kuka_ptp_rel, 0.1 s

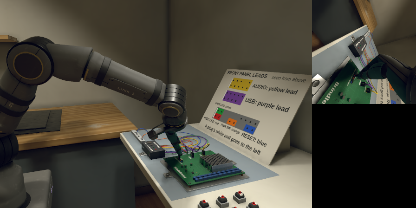R joints 38 31 27 87 33 57 -123, 552 -35 821, 35 -2 -94, 11 99 2, 0, tips 12 35 106, 14 45 106, 6 37 55. Torso joints 372. Base. Camera 256 -660 1108, 33 92 -20, 94 -34 -2

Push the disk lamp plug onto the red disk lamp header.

PTP_REL {A1 -0.03, A2 0.21, A3 -0.02, A4 -0.01, A5 -0.02, A6 -0.16, A7 -0.11}
GRIP(0.6)
